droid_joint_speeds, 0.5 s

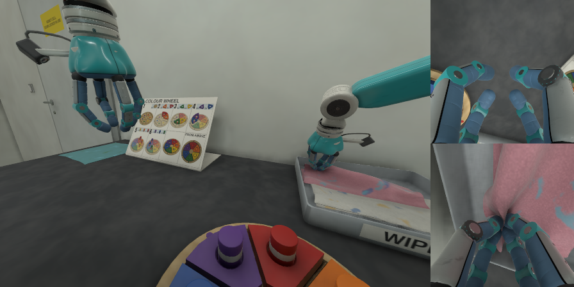R joints 81 62 -91 88 72 -63 -56, 583 -371 45, 33 -19 -92, -22 93 -28, 2, tips 0 -7 125, 10 0 127, 0 8 127, -10 0 126. L joints 102 55 -81 110 -83 84 128, 447 154 205, 16 3 -99, 61 78 12, 27, tips 0 20 123, 20 0 123, 0 -20 123, -20 0 123. Torso joints 399. Base. Camera 171 -6 239, 96 -6 -27, -7 -100 0

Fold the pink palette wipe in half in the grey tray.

[0.00, 0.00, -0.01, 0.02, -0.05, 0.01, 0.02, 1.00, 0.000, 0.000, 0.000, 0.000, 0.000, 0.000, 0.000, 0.000, 0.000, 0.000, 0.000, 0.000, 0.00, 0.00, 0.00, 0.00, 0.00, 0.00, 0.00, 0.79, 0.000, 0.000, 0.000, 0.000, 0.000, 0.000, 0.000, 0.000, 0.000, 0.000, 0.000, 0.000, 0.000, 0.000, 0.000, 0.000]
